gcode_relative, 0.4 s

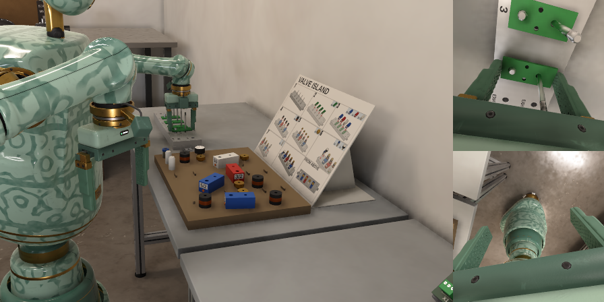R 311 -340 182, 0 0 -100, -50 -86 0, 110. L 289 530 29, 0 -2 -100, 93 37 0, 72. Base. Camera 531 -1057 520, -5 94 -34, 100 6 3

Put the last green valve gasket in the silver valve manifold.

T2 G91 G1 X-0.4 Y0.5 Z-7.8 A0.0 B0.0 C0.0 S61.4
